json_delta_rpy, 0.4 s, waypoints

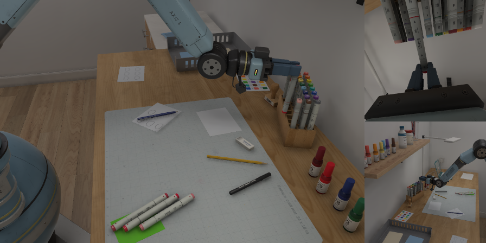R 761 616 224, 90 44 -6, -44 90 -1, 15. Camera 918 -178 589, -45 68 -58, 84 55 0

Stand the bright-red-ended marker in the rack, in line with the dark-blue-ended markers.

{"arm": {"position": {"x": 11.9, "y": 6.7, "z": -8.4}, "rotation": {"roll": 1.7, "pitch": -2.6, "yaw": -0.7}, "grip": 0.00}}
